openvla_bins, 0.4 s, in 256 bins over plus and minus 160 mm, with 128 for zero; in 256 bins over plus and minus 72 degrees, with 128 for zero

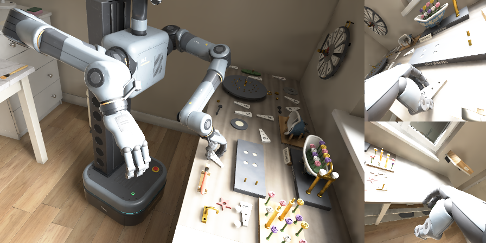R -131 100 662, -15 79 59, 64 54 -56, 57, tips 17 10 123, 27 83 125, 6 84 125, -16 84 121. L 137 146 1100, -15 79 59, -87 19 -46, 30, tips 16 -22 123, 25 -68 124, 6 -69 124, -13 -41 58. Base. Camera 1530, 15 -79 -60

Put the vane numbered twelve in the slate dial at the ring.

128 128 128 128 128 128 152 128 128 128 128 128 128 128 128 128 128 128 128 133 102 109 128 128 128 42 128 128 128 128 128 128 128 128 128 128 127 127 128 128 128
